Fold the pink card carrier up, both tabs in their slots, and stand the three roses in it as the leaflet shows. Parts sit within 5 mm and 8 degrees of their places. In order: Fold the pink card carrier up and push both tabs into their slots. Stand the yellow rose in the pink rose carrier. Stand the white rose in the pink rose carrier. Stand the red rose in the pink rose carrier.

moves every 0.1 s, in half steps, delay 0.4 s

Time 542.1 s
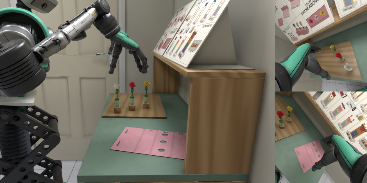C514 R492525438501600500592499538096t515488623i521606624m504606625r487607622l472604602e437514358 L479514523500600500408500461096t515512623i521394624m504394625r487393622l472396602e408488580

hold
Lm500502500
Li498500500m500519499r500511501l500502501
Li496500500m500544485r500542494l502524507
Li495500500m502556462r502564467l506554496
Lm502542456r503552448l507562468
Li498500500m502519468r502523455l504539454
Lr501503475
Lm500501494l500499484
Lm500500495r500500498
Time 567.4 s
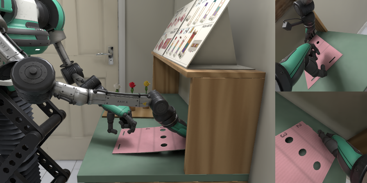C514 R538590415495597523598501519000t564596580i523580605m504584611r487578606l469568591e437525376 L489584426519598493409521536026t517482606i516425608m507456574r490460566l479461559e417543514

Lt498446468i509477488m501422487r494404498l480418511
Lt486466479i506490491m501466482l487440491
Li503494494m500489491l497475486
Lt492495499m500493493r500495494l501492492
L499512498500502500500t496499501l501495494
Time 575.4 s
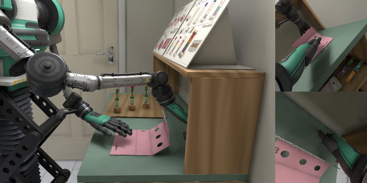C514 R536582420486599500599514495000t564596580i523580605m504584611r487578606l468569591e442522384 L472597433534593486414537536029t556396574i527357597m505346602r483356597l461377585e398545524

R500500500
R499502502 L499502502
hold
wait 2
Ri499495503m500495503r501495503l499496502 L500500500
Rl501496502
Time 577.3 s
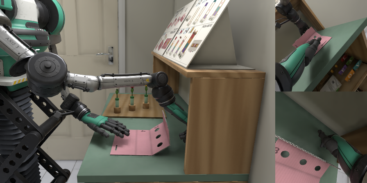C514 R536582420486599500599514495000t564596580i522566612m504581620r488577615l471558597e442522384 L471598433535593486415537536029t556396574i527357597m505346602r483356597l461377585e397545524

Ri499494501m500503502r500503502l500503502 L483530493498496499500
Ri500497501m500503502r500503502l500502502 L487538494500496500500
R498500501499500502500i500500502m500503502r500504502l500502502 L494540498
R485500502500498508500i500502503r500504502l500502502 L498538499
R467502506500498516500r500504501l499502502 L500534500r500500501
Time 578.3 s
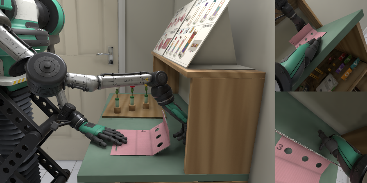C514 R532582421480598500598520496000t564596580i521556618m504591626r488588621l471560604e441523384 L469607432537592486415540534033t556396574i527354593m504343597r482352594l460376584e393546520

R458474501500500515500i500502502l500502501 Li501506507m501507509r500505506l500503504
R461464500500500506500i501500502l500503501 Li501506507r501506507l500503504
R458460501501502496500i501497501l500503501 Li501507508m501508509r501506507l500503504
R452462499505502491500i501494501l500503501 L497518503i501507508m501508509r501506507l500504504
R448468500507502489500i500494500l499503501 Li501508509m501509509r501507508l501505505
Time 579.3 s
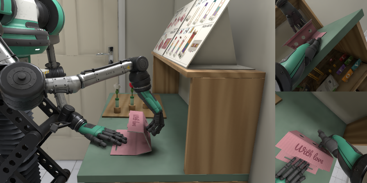C514 R505572422464593504593536497000t564596580i522569626m504591626r488591621l470569608e431528371 L469607432540591485416542533031t556396574i527355595m504345600r482354596l460377585e393546519

R477516500i501504500m499495500 Li500508508m501509509
R494518500i502505501m499491499l500503500 Li500508509r500507508
R506516500i502504501m499489499l499503500 Lm501509509
Rm500489499l500503500
R502506499m500491500 Lm501509510
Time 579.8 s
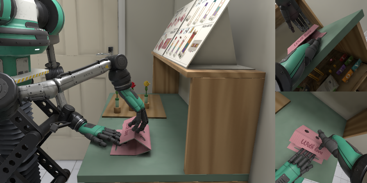C514 R492571422467594511594533497000t564596580i519561625m504595625r488591621l469573610e420532363 L469607432540590485416543533030t556396574i527356596m504346601r482355597l460378586e393546519

Rm500495501l500502500
Rm501502502
Rm501506502l500502500 Ll499500500
Rm502511501 Lm501509509r501507507
Rm502513500l500502500
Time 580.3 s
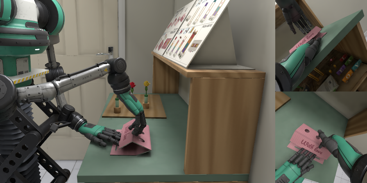C514 R491573422467594511594534497000t564596580i521567625m504585624r488591621l469578610e419532364 L469607432540590485416543533030t556396574i527356597m504346601r482355597l460378586e393546519

Rm501511499 Ll501500500
Rm499506498l500501500
Rm497498498 Lm501510509
hold
R509502498 Lm501510510
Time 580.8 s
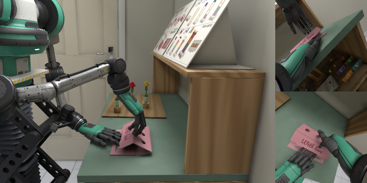C514 R491573422467594511594534497000t564596580i521567625m505594626r488591621l469580610e419533363 L469607432540590485416543533030t556396574i527356597m504346601r482355597l459377585e393546519

R525504499498498501500r499501501 Li501508508m501510511
R542506499496498501500m499499499r499502501 Lm501511511
R552506500496498501500 Lm501510510
R556504499494498500500i500502500m499499499 Lm501510510
R561504498492496500500i501508502r501499499
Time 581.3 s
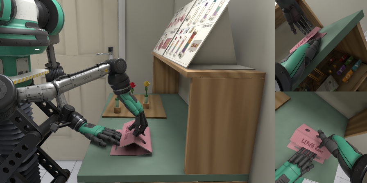C514 R492573422466594511594534497000t564596580i521567625m503596624r488591621l469581610e419532364 L469607432540590484416543533029t556396574i527356597m504346601r482355597l460377585e393546519

R563508498490496499500i501513503
R561520498488496497500i501512504
R554534498485496496500i501512504
R542552499481496493500i501512505l499501500
R525562499480494490500i500511506
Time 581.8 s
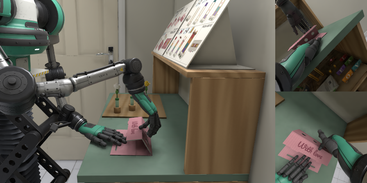C514 R504574422465594505594535498000t564596580i520555621m502595623r487592622l469581610e429529371 L469607432540590485416543533029t556396574i527357597m504346602r482355597l461377585e393546519

R506566500482494491500i500511507l499501500
R496564499484496491500i500510508l500501500
Ri500509508l500501500 Lm501510511
Ri500511506l500502500 Li500508508
R500500500i501511506 Lm500511511
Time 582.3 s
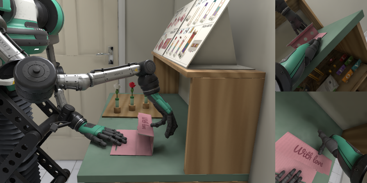C514 R518577422472595491596528498000t564596580i520533606m502595622r488592621l469582610e438525379 L469607432540590485416543533029t556396574i527357597m504346601r482355597l461377585e393546519

Ri501511506l500502500 Lm500509509
Ri501512504l499502500
Ri500512504l499503500 Li500508507m500510510
R502500501l499504499
Ri500506502l499504499
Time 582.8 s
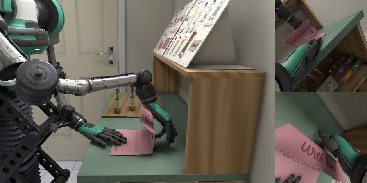C514 R517585422475596483597525498000t564596580i520551620m502595622r488592621l469585610e436527380 L469607432540590484416543533029t556396574i527357597m505346602r483355597l461377585e393546520

Li500509509
hold
R504502499l501502499
Lm501511510
Lr500506507
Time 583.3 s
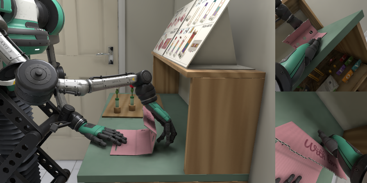C514 R517585422476596483597524498000t564596580i521566624m502595622r488592621l467589609e436527380 L469607432540590484416543533029t556396574i527357597m504346602r482355597l461377585e393546519

hold
hold
R492506500496500507500 Lr500506506
R484512500492498514500 Lr500505506
R479510502489498516500e511494507 Lm501511511
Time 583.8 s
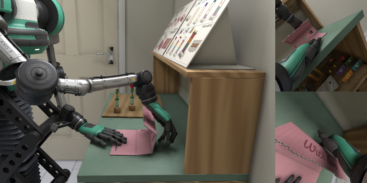C514 R518585422476596483597524498000t564596580i521567625m502595622r488592621l468588610e436527380 L469607432540590484416543533029t556396574i527357597m504347602r482355598l461377585e393546519

R477506502492498512500e506496502 Lr500505505
R475502499 Lr500506506
R473496499 Lr500506507
R476488498506502502500i500498500 Li500508509m500510510r500505505
R478482498512504503500i500491499
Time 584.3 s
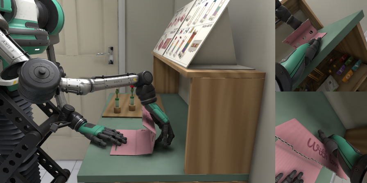C514 R514586422469593479595532497000t564596580i521567625m502595622r488592621l468588610e438526382 L469607432540590484416543533029t556396574i527357597m504347602r482355598l461377585e393546519

R478484498514506502500i500489499 Li500507507r500504504
R480488499514506502500 Li500506507
Lm500509509r500504503
R489502501 Li500506506r500504503
Lm500508508r500503502
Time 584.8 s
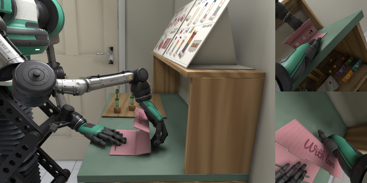C514 R509583422467592482594534497000t564596580i521577627m502595622r488592621l468588610e435527378 L469607432541590484416544533028t556396574i527358598m504348603r482356599l461377585e393546520

R494506500 Lr500502501
Li500505505r500501499
Lr500500498
Li500505504m501507507r500500497
Li500505504r500501498
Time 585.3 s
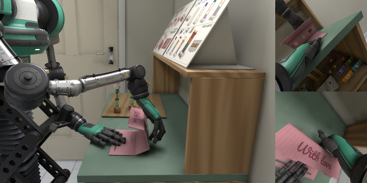C514 R507581422467594488594533497000t564596580i521580627m502595622r488592621l468588610e433528375 L469607432541590484417544533028t556396574i527358599m504348603r482357600l461377585e392546520

R492504500 Li500505504r500498496
R490496499505500505500 Li500505504r500496495
R488486499509502506500 Li500505504r500498499
R482480499511502507500 Li500504503r500498500
R475482499511502507500 Li500503502r500500502
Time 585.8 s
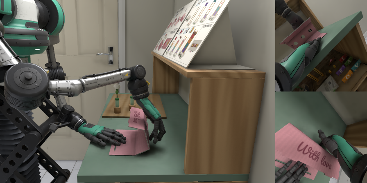C514 R507581422467594488594533497000t564596580i521579627m502595622r488592621l468588610e433528375 L469607432540590484416544533029t556396574i527357598m504347602r482356596l461377585e393546520

R469486500509502506500 Li500502501r500501503l499500500
R466492501509502505500 Li501501500r500503504
R466500501507502504500 Li501501499
R471506500505502504500 Li501501499
R482508499 Li501500498r500502503
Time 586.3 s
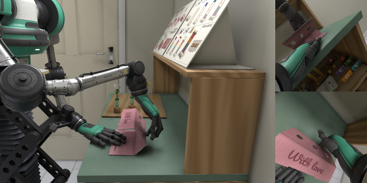C514 R504577421464593495593536497000t564596580i521577627m502595622r488592621l468589610e431529372 L468607432540590484416543533030t556396574i527356597m504346601r482352593l461377585e393546520

Ri500496499 Li501500498m500510511r500502503
Ri500496499 Li501499497r500503504l500501501
Li501499496m500511512r500503503
Li501498496m500511511
Li501498495m500511511r500504504l500501502
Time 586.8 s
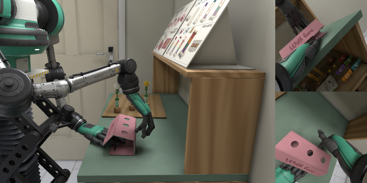C514 R497575422463593501593537497000t564596580i521567626m502595622r488592621l468589609e426531368 L468607432540590484416543534031t556396574i527355595m504345600r482353595l460377584e393546520

Li500501501m500511512r500504505
Li499502503m500513513l500502503
R498506501 Li499504507m500514514l500503504
R487508501 Li499502504r501506507l500504505
R477512500 Li499501502m500514514l500504504
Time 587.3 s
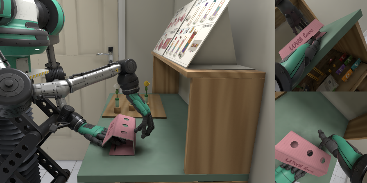C514 R497575422463593501593537497000t564596580i521566625m502595622r488592621l468589609e426531368 L468608432540591485416542534032t556396574i528353591m504344599r482353594l460376584e393546520

R473516501 Li499502503m500514514r501506506l500501501
R473516501 Ll500504503
R473518501 Li500502502m500514514r500506506l500501501
R477518502 Ll500501500
R485514500 Li500502502m500514514r501506507
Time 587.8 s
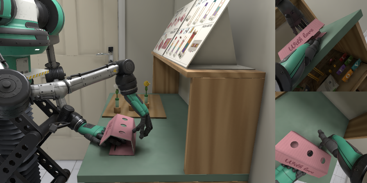C514 R495576422463593501593537497000t564596580i521565625m502595622r488592621l468589609e424531368 L469607432540590485416543534031t556396574i527355595m504346601r482354596l460377586e393546520

hold
R496506501 Li500503503l500501501
Li500501501m500514513
Li500502502m500513512r501505506
Li500501500l500501501
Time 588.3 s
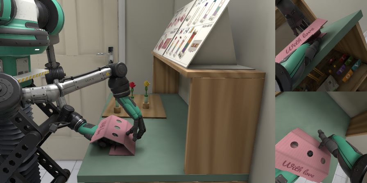C514 R489578422463593501593537497000t564596580i521566625m502595622r488592621l468590609e421533366 L469607432540590485416543534030t556396574i527356596m504346602r482355597l460378586e393546520

Li500502501
Li500501499r501506506
R500506500 Li500500498
R513498499 Li500500499
R527490499 Li500499496r501505505
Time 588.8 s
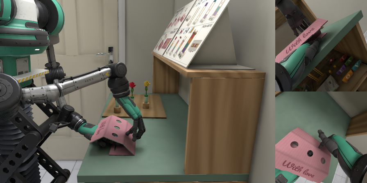C514 R489578422463593501593537497000t564596580i521566625m502595622r488592621l468590609e420533366 L469607432541590484416544533029t556396574i527356597m504347602r482355598l460379586e393546520

R538488498502500501500 Lm501513512
R542490499504502499500 Li500498495r501505505l500500501
R544494498507502498500 Li500499498
R545496496507504496500 Li500501503
R540490496509504496500 Li500504506m500514513l500499500
R532484496507504496500 Li500502504
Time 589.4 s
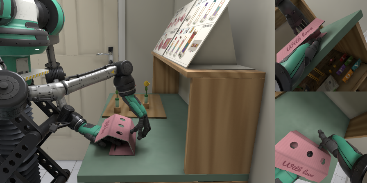C514 R495576422462593502593538497000t564596580i521563625m502595622r488592621l468590609e424532367 L469607432540590485416543534030t556396574i527356594m505346601r482355597l460378586e393546520

R519488497505502495500
R508498500 Lm500514514l501502503
R502502499500500500500 Li500502502r500506507l500500499
hold
Li500502503m500515514
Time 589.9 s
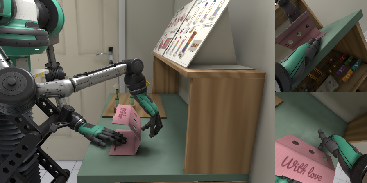C514 R504573421466593509594535497000t564596580i521563625m502595622r488592621l468590609e428530370 L469607432540590485416543534030t556396574i527355595m505346601r483355597l460377586e393546519

Li500502503
Li500503503r500506506
Li500501501
R500500500 Li500502502
R492490500502500501500 Li500503503
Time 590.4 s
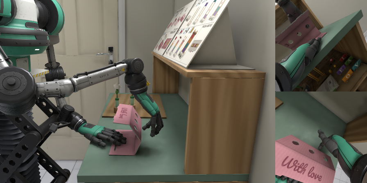C514 R505573421466594509594534497000t564596580i521563625m502595622r488592621l468590609e428530370 L469607432540590485416543534030t556396574i527355596m505346601r482355597l460377585e393546520

R482480499e493498481
R475484499502502501500 Lm499515514
R473496499
R473506501502500501500 Li500503504r501506506
R473510501
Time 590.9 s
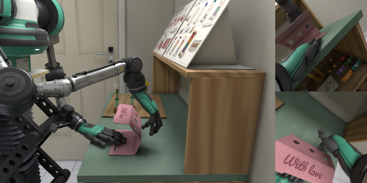C514 R503572421466594510594534497000t564596580i521563625m502595622r488592621l468590609e427530369 L469607432540590485416543534030t556396574i527356596m505347602r482355597l460377585e393546520

R475510499
R477510500
R479510501
R481510501 Li500504504m500515514r501506507
R490508499
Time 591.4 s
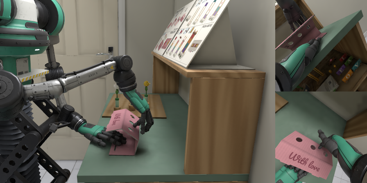C514 R496571422467594511594534497000t564596580i521563625m502595622r488592621l468590609e423531365 L469607432540590484416543533030t556396574i527356596m504347602r482355597l460377585e393547520

hold
hold
hold
Lr500506506
hold
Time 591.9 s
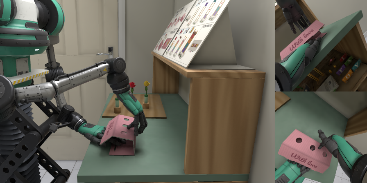C514 R491573422467594511594534497000t564596580i521563624m502595622r488592621l468590609e419533363 L469607432540590484416543533029t556396574i527356596m504347602r482355598l460377585e393547520

hold
L500508506503500511500i500504505e513498506
L500492506502500507500m500514514e509496511
L495484505501500504500m499513512e503496513
L484480504i500500499m499511510r500502502
L464484503501500504500i500497497m499509508r500496496
L446492502i500496496m499506504r500497498
L439494504502502507500m500502501r500495495
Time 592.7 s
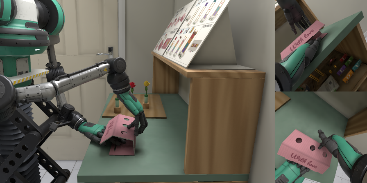C514 R491573422467594511594534497000t564596580i521562624m502595622r488592621l468590609e419532363 L469606432540590484416543534027t556396574i527358599m505349605r483357600l460377585e393546521

L440490506505502512500m500499499e487492524
L444482508509506519500i500499498m500498498r500499499e499492527
L450474509512508526500m500492493r500501500e501492525
L450472509513510528500i500500499m501491492e502494521
L454468508514510526500i500501501m501491491r500498498e505496514
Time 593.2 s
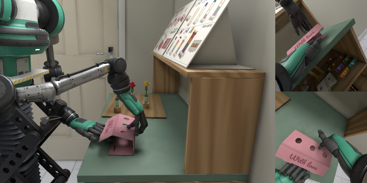C514 R491573422466594511594534497000t564596580i521561624m502595622r488592621l468590609e419532363 L459602433538591485416541535023t556396574i527356597m503359614r482356600l460377585e388545525

L470460496509506519500i500501501m501494494e506500500
L488452484504502509500m500497496
L499452479r500499498
L501460482
L501476490
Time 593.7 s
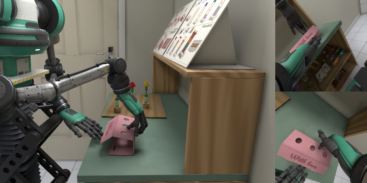C514 R491573422466593511594534497000t564596580i521561624m502595622r488592621l468590609e419532363 L444596435517598492412519544028t556396574i527356596m504350606r483357600l460377585e388543531

L501492496r500499498
hold
hold
hold
R496500501 L519498493
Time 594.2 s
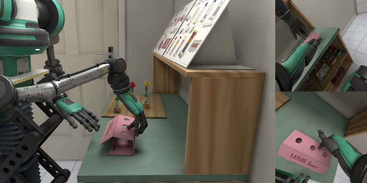C514 R491573422466593511594534497000t564596580i521562624m502595622r488592621l468590609e419532363 L442585431513599494412514545029t556396574i527357597m504347602r483356600l460377585e389544527

R492500500 L533498486
R494502500 L534506489
L528516495
L527520499
L525518501
L525516499
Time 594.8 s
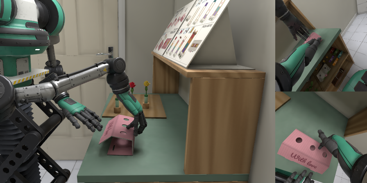C514 R490573422466593511594534497000t564596580i521562624m502595622r488592621l468590609e418532362 L445585430513599494412514545029t556396574i527357597m504347602r483358601l460377585e391545525

Rr500498501 L527512499m499500500
Rr499496501 Lm499500500
Rm499499499r499493501 L508502502m498498498
Rm499498499r499491501 Lm498497497
Rm499498499r500489501 Lm497496496
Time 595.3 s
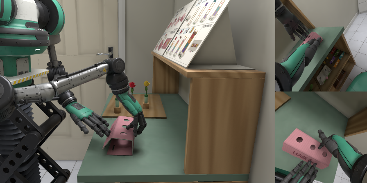C514 R490573422466594511594534497000t564596580i521563624m502595622r488593621l468590609e418532362 L452590429513599494412514545029t556396574i527357597m505348603r483358601l460377585e394546523

Rm499499499r501488500
Rr502489500
Rr503490499 L502498501m497495494
Rr503491499
Rr503493499 Lm497494493
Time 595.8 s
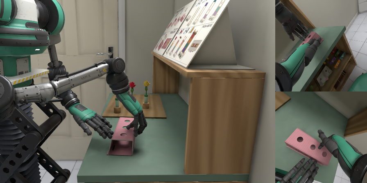C514 R490573422467594511594534497000t564596580i521563624m501594621r486592622l468590609e418532362 L455591429513599494412515545028t556396574i527357597m506349605r483358601l460377585e395546523

Rr501496500 Lm497494493
Rr500499501 Lm497494492
Rr499500502
Rr498501502 Lm497495493
Rr497499501 Lm498496495
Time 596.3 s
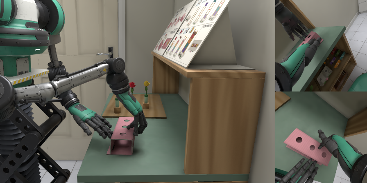C514 R491573422467594511594534497000t564596580i521563624m500594621r489588621l468590609e418532362 L454591429513599494412515545028t556396574i527357597m505349604r483358601l460377585e395546523

Rr498495500
Lm499497496
Rr500493500
R496504501497500503500m499499499r502492500 L502500501m499497497
R496506501495500503500r503491500 L502502501
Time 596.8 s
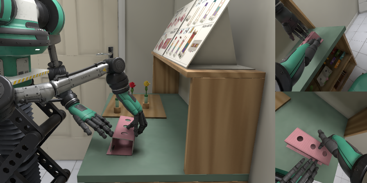C514 R490573422467594511594534498000t564596580i521563624m500595621r487595622l468590609e418532362 L455590429513599494412515545030t556396574i527357597m503345599r483358601l460377585e395546523

R497508503491500502500m499498499r504490500 Lm499498499
R496508505487502503500m499499499r504489500 Lm499498497
R496510505487502503500r504489500
R496510505489500503500r503489500 Lm499498498
R495510503491500504500r502491500
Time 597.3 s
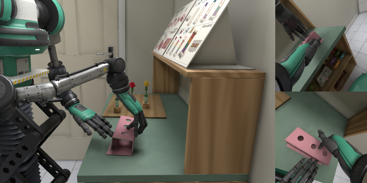C514 R490573422467594510594534497000t564596580i521563624m500594620r486593622l468590609e419532363 L454591429513599494412515545030t556396574i527357597m504344599r483358601l460377585e395546523

R495510503r501494501
R493510502497500503500r499498501
Rr498502502 Lm498496495
Rr497505501
Rr496508500
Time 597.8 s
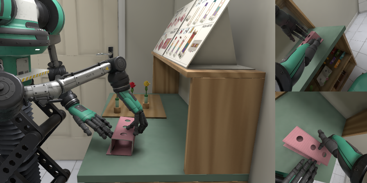C514 R491574422467594500594533493000t564596580i521560624m500593619r489588621l468590609e422532366 L454591429513599494412514545029t556396574i527357597m504346602r483358601l460377585e395546523

Rr497510499 Lm498496495
Ri500502501r498511499
Rr500509499
Rr502500500 Lm498498497
Rm499499499r503494500l500499500
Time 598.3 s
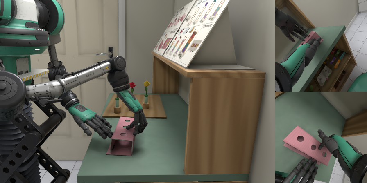C514 R491574423467594498594533493000t564596580i521561624m499593619r487590622l468591608e422532366 L454591429513599494412514545029t556396574i527357597m505346602r483358601l460377585e395546523

R492510498r502492501 L500500500m498498496
R488510497m498499498l500498501
R486510498r502495500l501497501 L498500499m498499497
R486510498m499499499r503493500l501498501 L498500501
Rr503490500l500501500 Lm498497496
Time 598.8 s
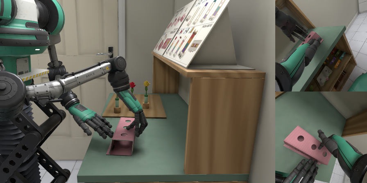C514 R491574423466594498594533493000t564596580i521561624m499593619r486597621l467591608e422532366 L455591429513599494412515545030t556396574i527357597m504346601r483358601l460377585e395546523

Rr504489500l500501500 Lm498496495
R492510498r504488500l500503499
hold
Rr503491501 Lm498496496
Rr503493502l499500500
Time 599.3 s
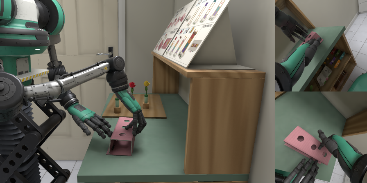C514 R489574423467594498594533493000t564596580i521561624m499592617r487593621l468589609e422532366 L454591429514599493412515545029t556396574i527357597m505346600r483358601l460377585e395546523

Rr502494502 Lm498497497
Rr501496502 Lm498499499
Rr500497501 L504500499m498500501
R494514500498502506500r499498501 L506500500
Rr499500500 L509502498m498500501
